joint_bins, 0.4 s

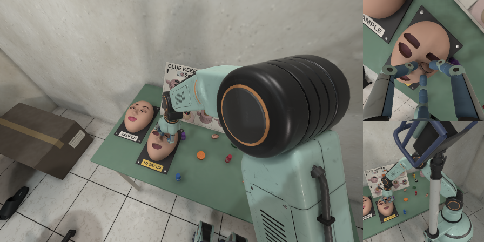R joints -43 35 98 5 33 120, 361 408 88, 0 20 -98, 15 -97 -19, 28, tips 0 -21 146, 20 11 146, -20 11 146. Torso joints 268. Base. Camera 42 233 707, 55 18 -82, 31 -95 0

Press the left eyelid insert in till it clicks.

125 124 122 116 143 141 59 128 126 128 128 129 128 128 129 128 128 128 128 128
